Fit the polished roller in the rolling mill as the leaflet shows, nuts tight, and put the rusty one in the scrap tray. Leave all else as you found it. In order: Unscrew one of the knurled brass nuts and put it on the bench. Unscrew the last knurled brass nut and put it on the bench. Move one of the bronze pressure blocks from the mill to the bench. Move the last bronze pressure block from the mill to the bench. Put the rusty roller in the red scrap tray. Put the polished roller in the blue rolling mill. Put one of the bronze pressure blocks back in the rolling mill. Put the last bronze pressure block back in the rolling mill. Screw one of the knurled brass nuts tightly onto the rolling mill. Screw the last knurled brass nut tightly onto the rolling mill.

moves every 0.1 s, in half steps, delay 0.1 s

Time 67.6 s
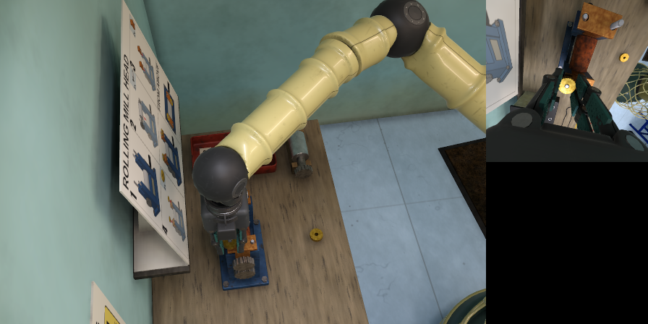C557 R484733361501600499598500518025e568682448

R502498499498396501500
R502498499498396501500
R502498499499396503500e494520506
R502496499499396503500
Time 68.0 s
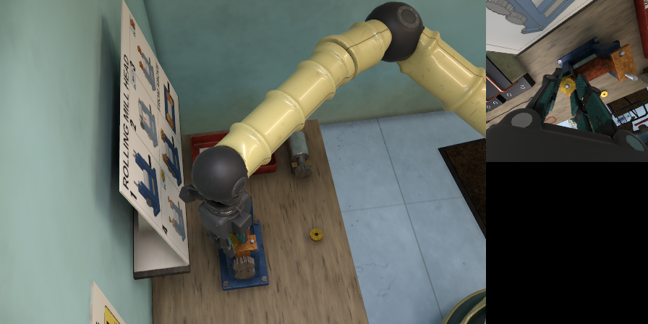C557 R484733362501600499556500583025e566686449

R502496499498396501500
R502494499500398500500e492516502
R502492499501414502500
R500496500500454500500
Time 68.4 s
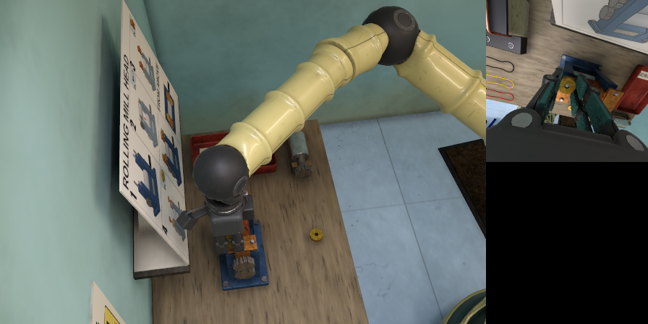C557 R484733361500600499481501598025e565690450

R501498497500486500500
R501498497
hold
hold
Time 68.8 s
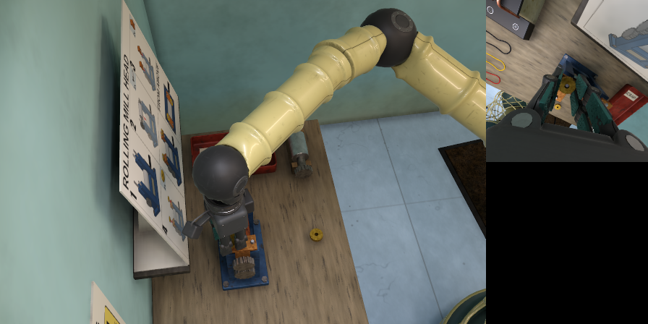C557 R484732361500600499461501592025e565690450

R502494499
R502488499
R502480499
R504474500500502500500
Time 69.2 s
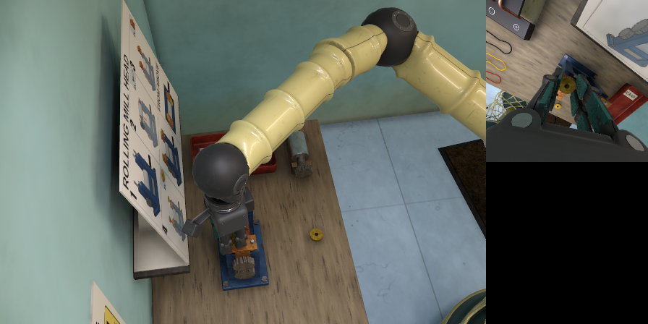C557 R484731362500600499461501592025e565690450

R515470498500510500500
R529472495500522500500
R550482488500540500500e514496517
R569496484502554499500
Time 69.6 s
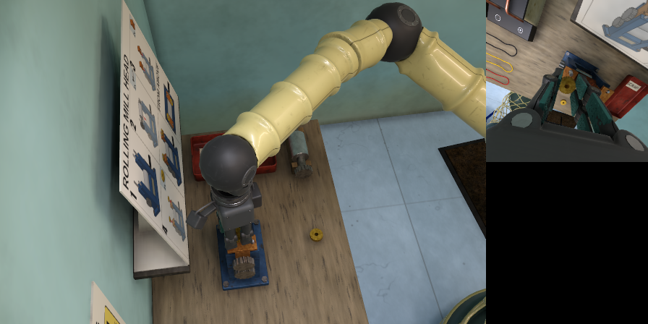C557 R489725361500600499473501596025e567687451

R575504483501560497500
R577506482499562498500
R569516484499562498500
R560528489499562498500e514506522
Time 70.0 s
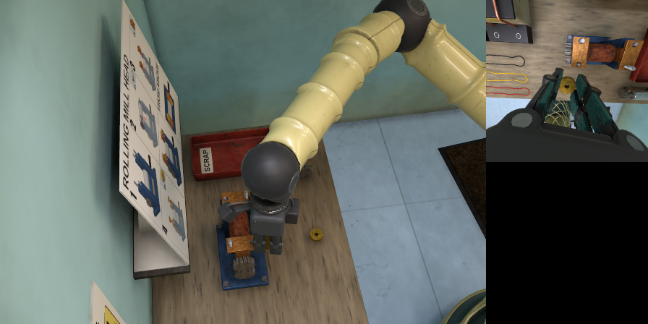C557 R505726357499600499518501598025e571686456

R547546490499562498500e508512518
R536560491501562497500e504516516
R526572493501564497500
R518582495500562500500
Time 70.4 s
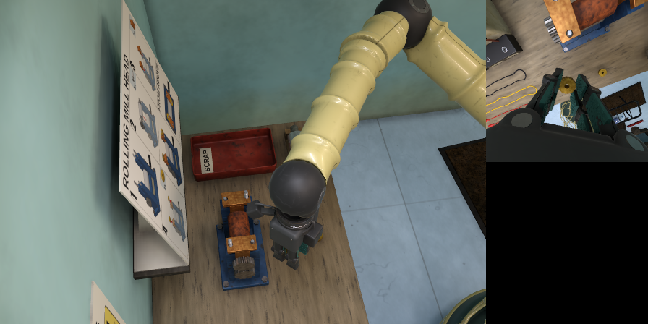C557 R514738356500600499561500579025e574688460

R516586496500562500500
R517586497500562500500
R516584496500562500500e495522507
R516584496498562501500
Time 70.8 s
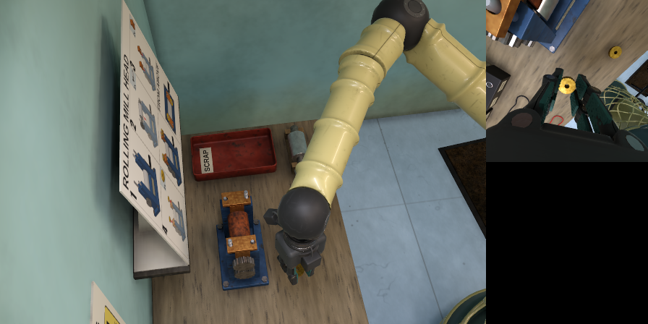C557 R518757355500600500591500542025e573691462

R514582497498556501500
R512572498500548500500
R510558497500534500500
R505544497500518500500e491518500
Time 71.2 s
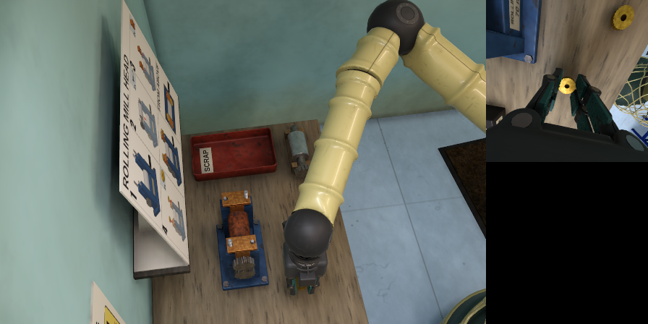C557 R521774354500600500600500503025e572695462

R502526499e494514501
R502514499
R502504499
R502504499500500500500
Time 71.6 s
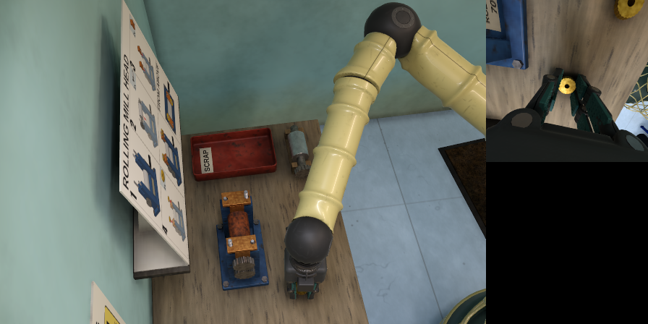C557 R521779354500600499600500498025e570697462

hold
hold
R500500500
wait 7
R502500499500500500517
hold
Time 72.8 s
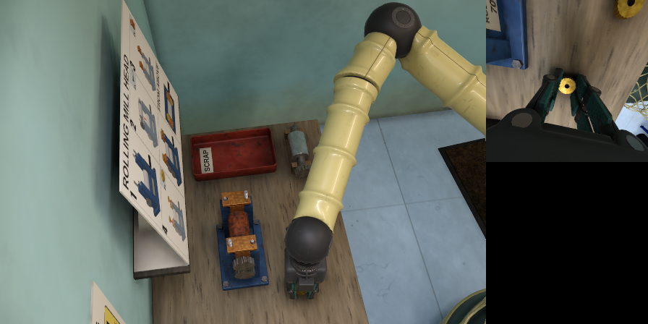C557 R521779354500600499600500498025e571697462

hold
hold
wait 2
R500482500
R498460501501496502504
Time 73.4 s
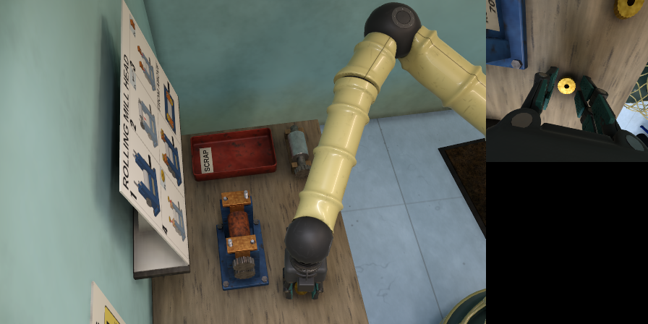C557 R521779354500600499600500498042e571697462

R496436500504484507500
R493418499506470515500e515474503
R489414501510456522500e517478506
R485418506513444527500e518480508
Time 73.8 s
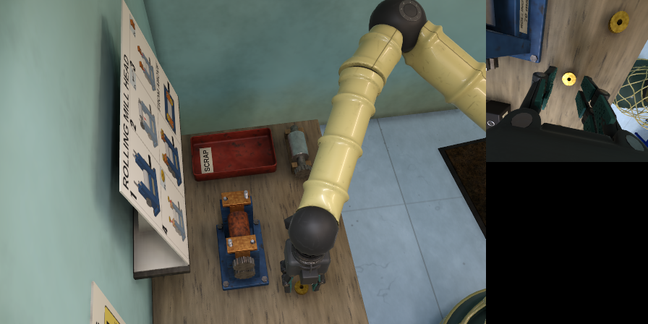C557 R520766355494600501599506510046e573693463

R482418505514438529500e520484512
R483418503515438531500e523486517
R483420503515438531500e522496520
R480420505517436530500e523502524
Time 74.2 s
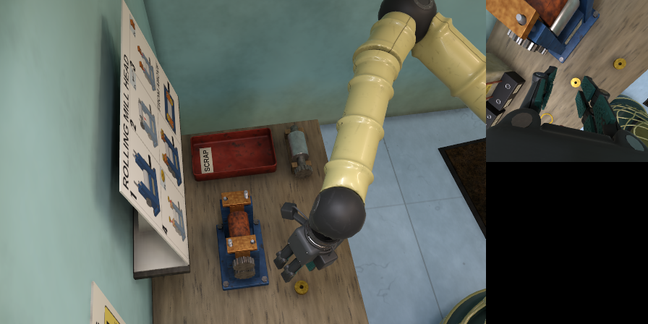C557 R516748356472596503581523553046e578689466

R472430507518436524500e520506523
R462438510521438520500e515508519
R448448513523438517500e510508513
R439458518526438513500e504506507
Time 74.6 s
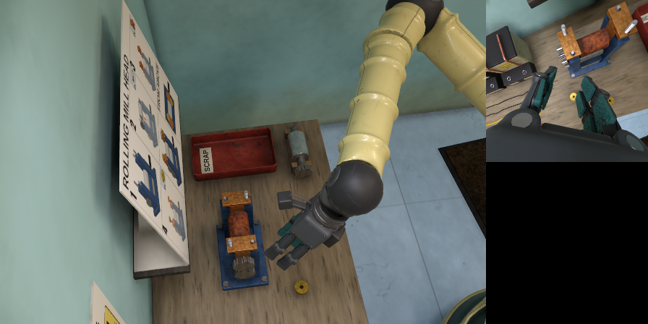C557 R510732357454589497542525587046e582690470

R435474518528442509500e497504499
R437492519528450505500e492502493
R452516513523464503500
R470534508514478504500
